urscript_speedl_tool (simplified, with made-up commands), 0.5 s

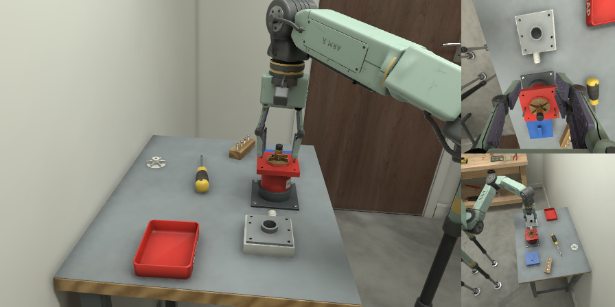R 109 306 684, 0 100 0, -97 0 23, 55. Base. Camera 473, 2 43 90, 100 -4 0

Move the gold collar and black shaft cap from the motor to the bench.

speedl(in_tool([-0.149, 0.009, -0.005, -0.01, 0.00, 0.19]), a=5)
rq_move(202)
set_base([0.000, 0.000, 0.000])
